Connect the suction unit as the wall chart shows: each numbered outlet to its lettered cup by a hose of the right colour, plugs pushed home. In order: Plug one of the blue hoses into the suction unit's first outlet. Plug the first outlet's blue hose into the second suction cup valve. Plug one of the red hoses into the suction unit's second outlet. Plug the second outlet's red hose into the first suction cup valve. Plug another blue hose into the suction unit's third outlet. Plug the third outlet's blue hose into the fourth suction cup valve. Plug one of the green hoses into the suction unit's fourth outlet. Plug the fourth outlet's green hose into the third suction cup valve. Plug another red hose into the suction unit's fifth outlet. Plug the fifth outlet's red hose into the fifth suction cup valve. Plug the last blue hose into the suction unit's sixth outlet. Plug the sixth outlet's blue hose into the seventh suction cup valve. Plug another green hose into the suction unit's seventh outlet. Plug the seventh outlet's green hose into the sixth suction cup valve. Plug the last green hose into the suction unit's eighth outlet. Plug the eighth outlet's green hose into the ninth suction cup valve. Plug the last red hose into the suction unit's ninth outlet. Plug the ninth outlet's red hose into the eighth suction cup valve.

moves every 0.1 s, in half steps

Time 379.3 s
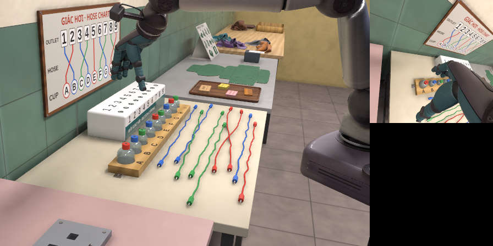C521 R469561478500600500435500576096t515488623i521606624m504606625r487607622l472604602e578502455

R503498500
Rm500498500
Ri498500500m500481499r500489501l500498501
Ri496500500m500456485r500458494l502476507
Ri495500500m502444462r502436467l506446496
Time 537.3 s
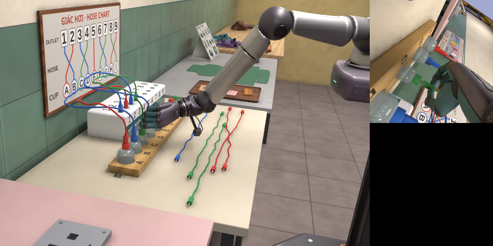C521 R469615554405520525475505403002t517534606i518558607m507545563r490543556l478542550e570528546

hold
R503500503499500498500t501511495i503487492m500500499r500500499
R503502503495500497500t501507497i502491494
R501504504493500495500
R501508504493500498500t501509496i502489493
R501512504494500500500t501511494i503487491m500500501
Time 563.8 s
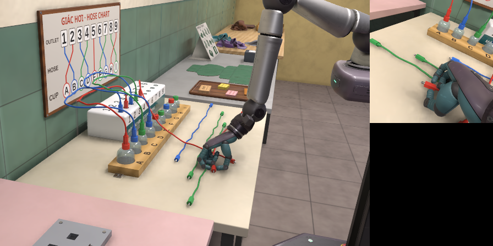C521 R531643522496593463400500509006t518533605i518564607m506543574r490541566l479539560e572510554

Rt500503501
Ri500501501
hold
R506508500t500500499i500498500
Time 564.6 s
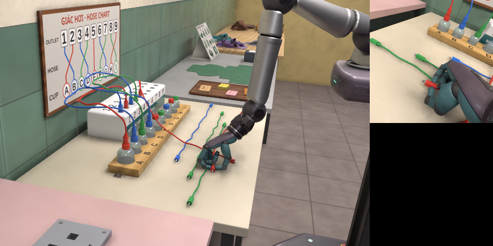C521 R531643522496593463400500509000t518537604i518561605m506543571r490541563l479539557e572510553

Rm500500497r500500497
Rt501514492m500500497l501500498
R506504500500500500500t501514492i499485494m500500497r500500497l500500498
R506502500m500500497l500500498e501502492
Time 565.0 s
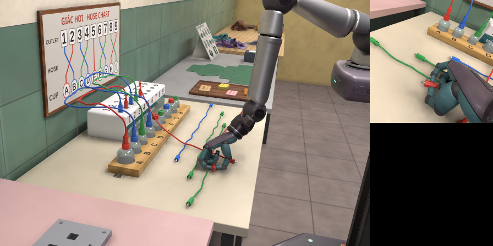C521 R531643522496593463400500509000t518538604i524561605m506544568r490540560l479540555e572510554

R506492500e503494492
R506480500t502515491i493488494m500500497r500501497l500501498
R504462502
R501448502t504512493i494490495m500501498l500501498
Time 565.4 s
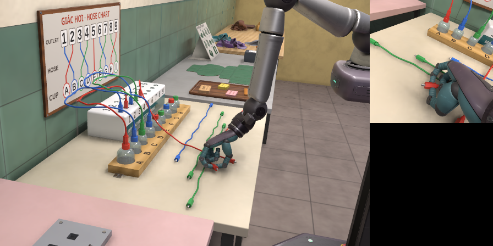C521 R532640522497593463400500509000t515538605i520560607m506544564r490541557l478541552e573508553

R501458502t504508496i500491496m500501498r500501498l500501498
Rt502507497i501493497
R503492500t502507496m500501499r499502499
Rt502508496
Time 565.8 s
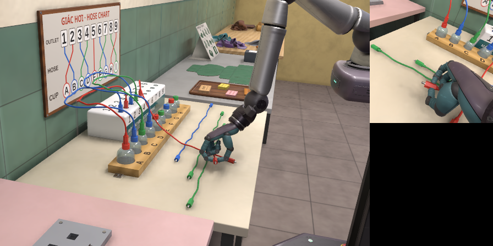C521 R532635522497593463400500509001t516536606i518560607m506545562r490543555l478542550e575503553

hold
R504496502
R506480500
R514462498
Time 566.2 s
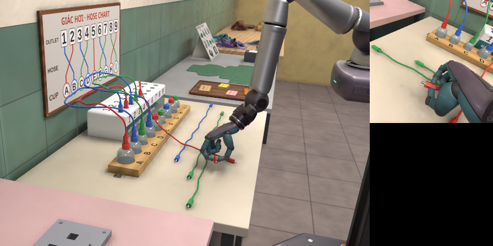C521 R532634522496593463400500509002t517536606i518560607m506545562r490543555l478542550e575502553

R538446492500504500500
R564444485500508500500
R587464478500512500500
R595490476500512500500t502511494i502492496
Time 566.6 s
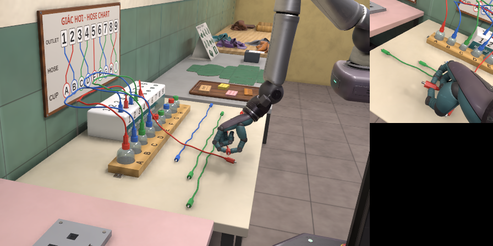C521 R543626519495593463401500514002t517536606i518560607m506545562r490543555l478542550e580493549

R587522478500512500500t502513493i502490496l500500501
R566544485500510500500t502515491i502488494
R542558490t502510495i501492497
R520560496t502508495i501493497l501500500e481562472
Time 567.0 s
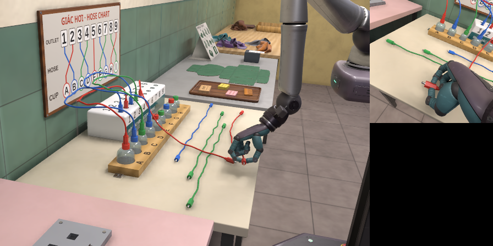C521 R554633516493593463402500519001t516537606i518560607m506545562r489543556l478542551e580498540

R509554498
R504546502
R503536503
R503524503t501507497i501495498
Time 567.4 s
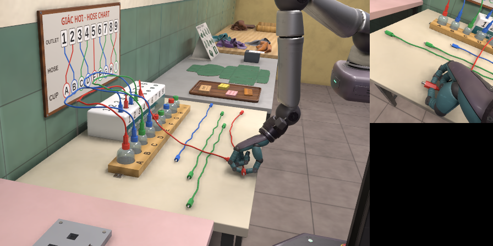C521 R554641516493593463402500519002t517536606i518560607m506545562r489543556l478542551e577507538

R501514502t500502499i500498499
Rt500499500i500501500
Rt500497500i499503500
Rt500495500i499505500
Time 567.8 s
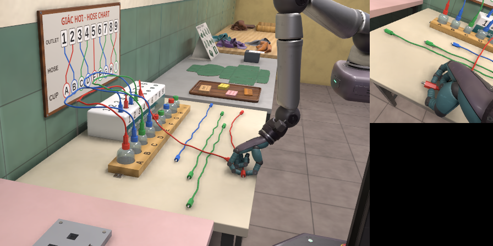C521 R554642516493593463402500519004t517535606i518562607m506545562r489543556l478542551e577509537

Rt500491500i499507500m500499505r500498504l500498504
Rt500490501i499505500m500498507l500499503
Rt501491502i500502501m500499508r500498507l501498506
Rt501493502m500499507r500500504
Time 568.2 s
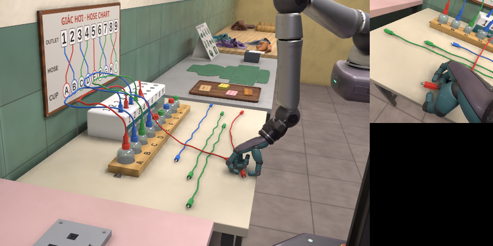C521 R554642516493593463402500519015t517526606i517568607m506543569r490541560l478540554e576509537

Rm500500505r500500504l500500503
R503494500t500501499i500498499r500499504l500500503
R503470500t499506498i500496498m500500499r500499501l501500501
R500444503500498500500t500510497i501493497m500500497r500500497l501500498
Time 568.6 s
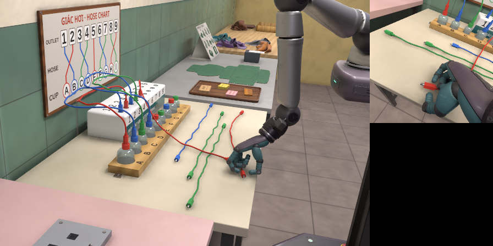C521 R554640516493593463402500519013t517526605i518565607m506543573r490540565l479539558e577508538

R496434514497488500500t500509498i501493498r500500497
R492442528497474500500t500498502i499503502m500500502r500500502l500500502
R487462540496462498500m500500502r500499503l500500502
R484478546496456498500i499506502m500500502r500500502
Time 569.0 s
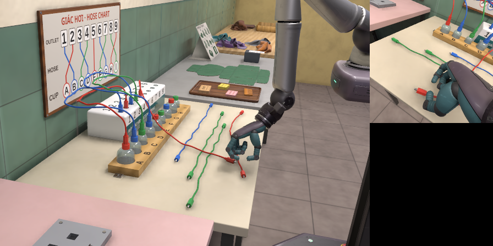C521 R552631520499592461400501504012t517527606i517566608m506543573r490540565l478539559e578498547

R482490547496454498500t500498500m500500502r500500501l500500501
R482492547496452498500
R482492547496452498500
R484492548494452500500e501506621
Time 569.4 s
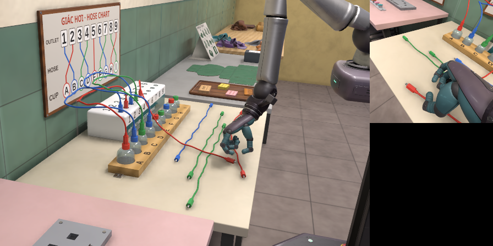C521 R550630528512591461403502475014t517527606i517567608m506543574r490540566l478539559e576497567

R484494548494452500500e505512617
R484494548496452498500
R481494548497454500500
R480494551497454500500
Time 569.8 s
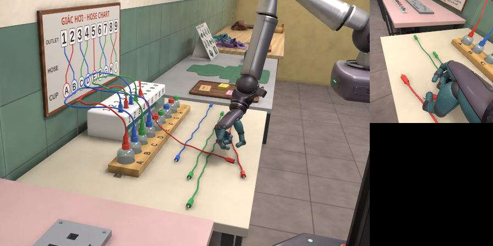C521 R547629535521590463412501452014t517527606i517567608m506543574r490540566l478539559e577499585

R484496548496452498500
R487496546496452498500
R488496542497456497500
R490494538499462498500
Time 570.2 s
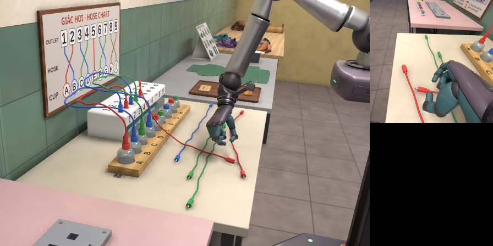C521 R544628544533589469431500428014t517527606i517567608m506543574r490540566l478539559e576501585

R493496529499472498500
R496496520499480498500
R499498511
hold
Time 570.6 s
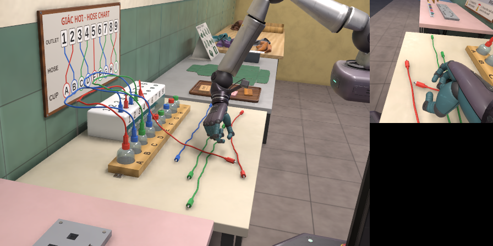C521 R543628547537589473440500420014t517527606i517567608m506543574r490540566l478539559e575503582

R501498502500498500500
hold
hold
R507512489
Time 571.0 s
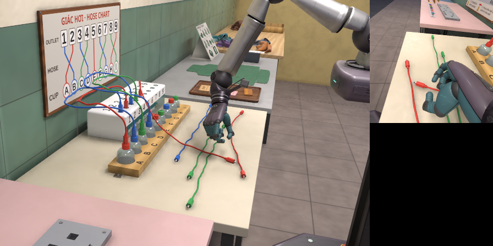C521 R543628547537589473440501420014t517527606i517567608m506543574r490540566l478539559e574503582

R512526474498498501500
R518546456
R518556448
R515556459500498500500
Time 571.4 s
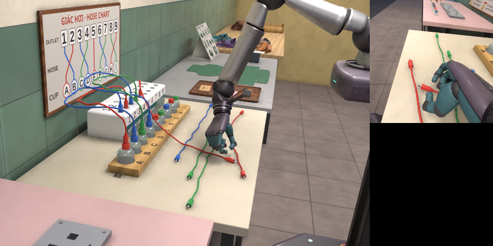C521 R545636540537589473441500419014t517527606i517567608m506543574r490540566l478539559e572509580

R507548478
R505538493
R504530499
R503520500500500503500
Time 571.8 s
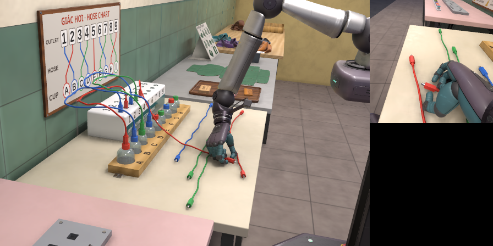C521 R546642538537589473442500419014t517527606i517567608m506543574r490540566l478539559e570515579

R501512502
Rt499505501i500496501
hold
Rt499504501i500496501
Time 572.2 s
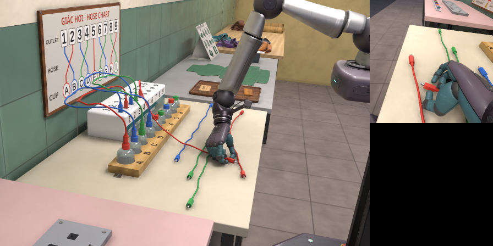C521 R546642538536589473442499419009t519530606i518564607m506543574r490540566l478539559e570516580

Rt499503500i501496500
Ri500496500
Ri500496500
Rt498497501i500496501
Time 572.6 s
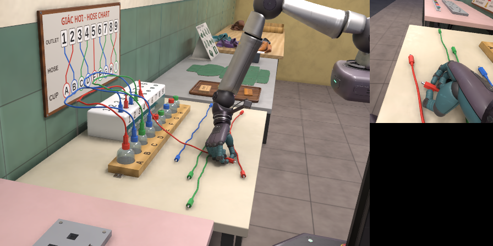C521 R546643538536589473442499419006t519531606i518560607m506543574r490540566l478539559e570516580

Ri500496501
Ri500499501
Rt499507498i501496498m500500499r500500499l501500499
Rt500515494i502490494m500500497r500500497l501500497
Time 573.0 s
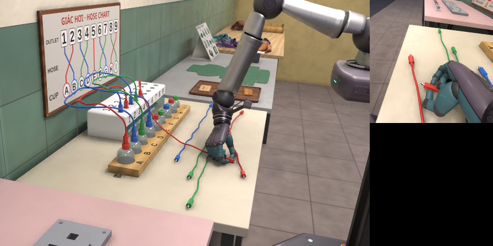C521 R545643538536589473442499419004t519531605i519558606m506543574r490540565l479539559e570516579

R505508503t501520491i503485491
Rm500500497r500500497
Rt500518492m500500497r500500497l501501498
Ri503485493m500500497l501501498
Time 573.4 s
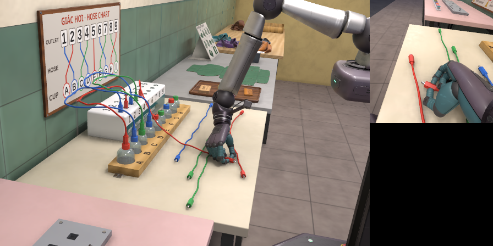C521 R546643538536589473442499419001t520534605i519557605m506543570r490540561l479540556e570516580

Ri503485492m500500497r500500497l500501498
R503504500t500518491m500500497r500501497l500500498
R503494500
R503482500m500500497r500501497l500501498e505482506
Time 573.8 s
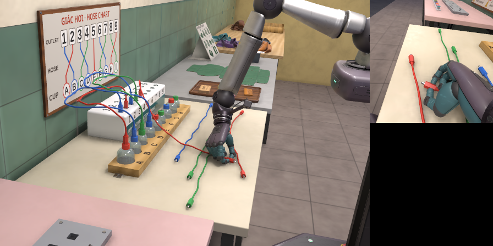C521 R546643538536589473442500419001t519534606i519557606m506543566r490541558l479540553e570516579

R503462500
R504448502t501514492i502487493m500500497r500501498l500501498
R504458502t501509495i501491496r500501498l500501498
Rt501507496i500493497m500501498
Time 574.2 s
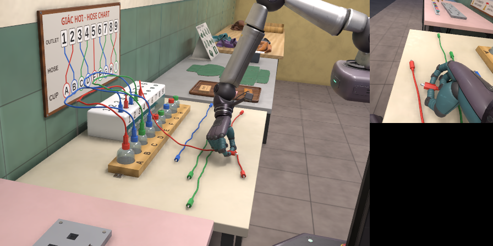C521 R546636538536589473441499419002t517534606i519557607m507544563r490542556l478542551e572510580

Rr500502499
Rt502508496m500501499
hold
hold
